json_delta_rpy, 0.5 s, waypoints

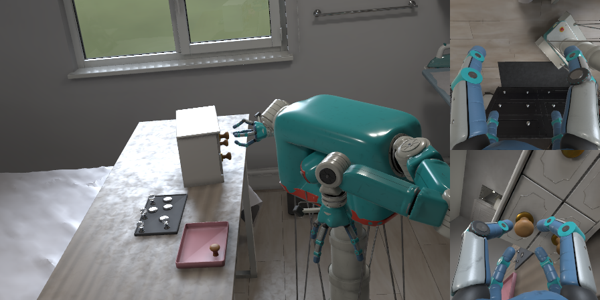R -65 -636 177, 81 -58 0, 15 21 -97, 48, tips 0 -31 123, 31 0 123, 0 31 123, -30 0 123. L 378 254 252, 0 1 -100, 0 -100 -1, 126, tips 0 73 123, 73 0 123, 0 -73 123, -73 0 123. Base. Camera 1277 1009 1065, -56 -72 -41, -76 65 -11

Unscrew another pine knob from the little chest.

{"right": {"position": {"x": 25.8, "y": -16.9, "z": 1.7}, "rotation": {"roll": -0.5, "pitch": -0.2, "yaw": 0.0}, "grip": 0.32, "thumb": {"thumb_x": 0.0, "thumb_y": 2.3, "thumb_z": 1.4}, "index": {"index_x": -2.6, "index_y": 0.0, "index_z": 0.5}, "middle": {"middle_x": 0.0, "middle_y": -2.3, "middle_z": 0.5}, "ring": {"ring_x": 2.3, "ring_y": 0.0, "ring_z": 0.7}}, "left": {"position": {"x": 0.1, "y": 0.1, "z": -0.1}}, "base": {"forward": 0.2, "left": 0.0, "turn_left": 0.0}}
